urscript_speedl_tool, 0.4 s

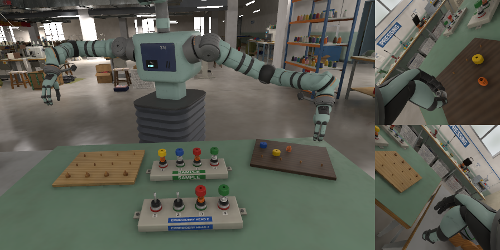R -589 253 960, -1 100 0, -8 0 -100, 50, tips 12 8 105, 20 71 106, 5 70 106. L 461 369 757, 1 100 0, 33 -1 94, 10, tips 12 -26 104, 21 -49 106, 5 -49 105. Base. Camera 457, -1 37 93, 100 3 0

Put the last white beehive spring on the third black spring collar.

speedl(in_tool([-0.001, 0.000, 0.000, 0.00, 0.00, 0.00]), a=5) # right
rq_move(95) # right
set_thumb([0.000, 0.000, 0.000]) # right
set_index([0.000, 0.000, 0.000]) # right
set_middle([0.000, 0.000, 0.000]) # right
speedl(in_tool([0.151, -0.165, -0.053, 0.00, 0.00, 0.00]), a=5) # left
rq_move(255) # left
set_thumb([0.000, 0.000, 0.000]) # left
set_index([0.000, 0.000, 0.000]) # left
set_middle([0.000, 0.000, 0.000]) # left
set_base([0.000, 0.000, 0.000])
